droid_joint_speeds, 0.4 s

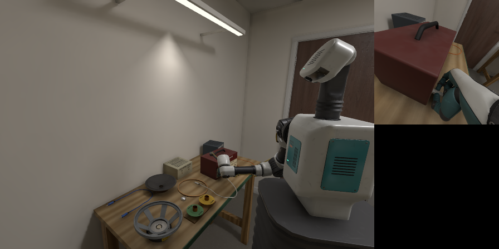R joints -15 36 105 -6 -99 138, 289 -531 28, 31 -21 -93, -56 -83 0, 0, tips 17 38 106, 18 57 108, 7 45 62, -10 43 56, -22 42 51. Torso joints 439. Base. Camera 326 591 646, 17 -96 -22, -98 -18 0

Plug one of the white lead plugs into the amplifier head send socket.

[-0.06, 0.03, 0.04, 0.02, 0.00, 0.04, 1.00, 0.000, 0.000, 0.000, 0.000, 0.000, 0.000, 0.000, 0.000, 0.000, 0.000, 0.000, 0.000, 0.000, 0.000, 0.000, 0.000, 0.000, 0.000, 0.000]
